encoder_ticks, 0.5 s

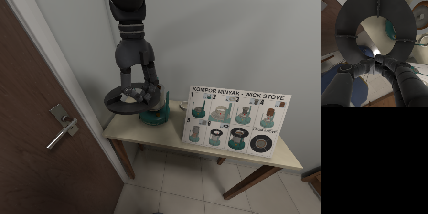R joints 152 10 -108 122 -48 48 -109, 452 119 310, 0 -1 -100, 75 -66 0, 0, tips 0 -10 176, 15 10 178, -15 10 177. Torso joints 511. Base. Head 8 40. Camera 138 9 536, 76 10 -65, 13 -99 0
3780,2165,815,3436,1502,2596,808,0,0,-10,176,15,10,178,-15,10,177,511,0,0,2048,2136,2505

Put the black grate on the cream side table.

3692,2066,807,3431,1545,2472,838,0,0,16,161,15,-13,167,-15,-10,168,511,0,0,2048,2135,2505
